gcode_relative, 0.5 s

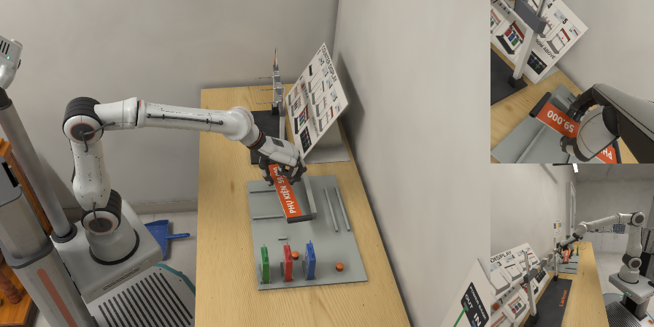R 580 -260 106, -3 -7 -100, 90 -43 1, 44, tips 21 33 176, 34 98 178, 8 99 177, -14 61 79, -31 60 72. Base. Camera -112 -1056 1168, 42 60 -68, 80 -60 -3

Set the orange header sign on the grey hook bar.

G91 G1 X5.1 Y19.0 Z51.7 A-10.2 B8.4 C15.4 S29.2
